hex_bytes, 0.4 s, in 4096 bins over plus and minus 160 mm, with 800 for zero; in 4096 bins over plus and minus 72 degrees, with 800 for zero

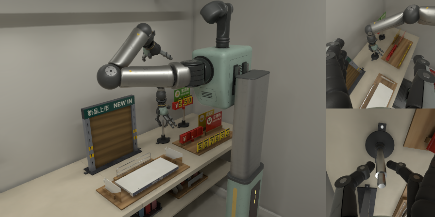R -21 768 1821, 2 100 -1, 84 -2 -55, 22, tips 0 -21 145, 23 99 132, 0 19 146, -23 103 129. L -38 217 1488, 22 52 82, 95 6 -29, 126, tips 0 76 145, 23 -74 147, 0 -74 147, -23 -74 147. Base. Camera 898, -1 33 94, 100 2 0

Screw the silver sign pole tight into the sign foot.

7FA7F67EC8058002F7D2A800800800800800800800800800800800800800800800800800800000800800800800800800800800800800800800800800800
